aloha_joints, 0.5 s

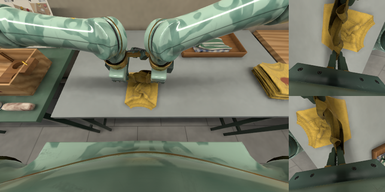R joints 119 20 -107 122 110 -92 46, 430 -53 935, 28 -3 -96, 95 -9 28, 4. L joints 106 30 -95 125 109 -103 33, 434 79 933, 26 -3 -96, -96 9 -26, 7. Torso joints 256. Base. Head 0 63. Camera 164 0 1270, 45 0 -89, 0 -100 0
[1.854, 0.529, -1.659, 2.186, 1.896, -1.791, 0.569, 0.07, 2.076, 0.351, -1.868, 2.129, 1.921, -1.610, 0.795, 0.04, 0.256, 0.000, 0.000, 0.000, -0.001, 1.099]

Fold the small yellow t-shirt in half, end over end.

[1.782, 0.517, -1.778, 2.382, 1.620, -1.823, 0.824, 0.07, 2.050, 0.237, -1.986, 2.288, 1.687, -1.638, 1.134, 0.02, 0.256, 0.000, 0.000, 0.000, -0.001, 1.098]
